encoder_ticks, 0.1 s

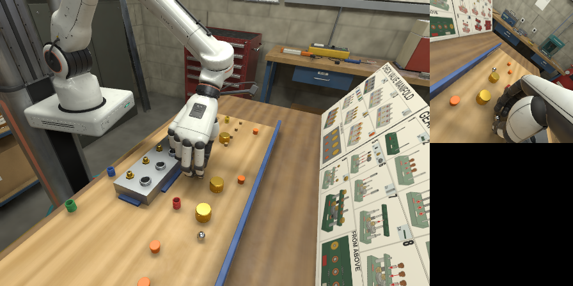R joints 14 30 96 -63 73 93, 603 -268 41, 0 0 -100, -22 -97 0, 18, tips 21 47 176, 34 86 178, 8 86 178, -14 57 94, -30 56 85. Torso joints 514. Base. Camera 694 -722 454, -10 81 -58, 99 16 6
2202,2390,3136,1327,2879,3102,18,21,47,176,34,86,178,8,86,178,-14,57,94,-30,56,85,514,0,0,2048

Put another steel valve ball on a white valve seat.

2202,2395,3141,1326,2867,3116,13,21,50,176,34,82,178,8,82,178,-14,57,93,-30,56,84,514,0,0,2048
